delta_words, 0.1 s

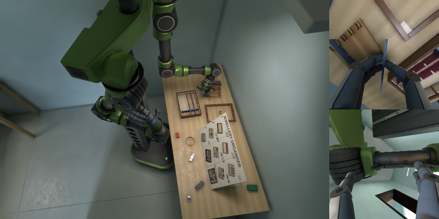R -174 763 404, -70 -64 32, -58 77 27, 126, tips 0 -75 146, 12 74 147, -12 74 147. L 269 1296 829, 9 99 8, -70 12 -71, 0, tips 0 7 145, 12 -8 147, -12 -8 146. Base. Camera 2184, -4 88 47, 100 4 0

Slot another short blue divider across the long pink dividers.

R right 0 L left 59 down 1 near 31 tipaway 1 cw 28 tipright 2t500471481i500526486m500523487 B500500500
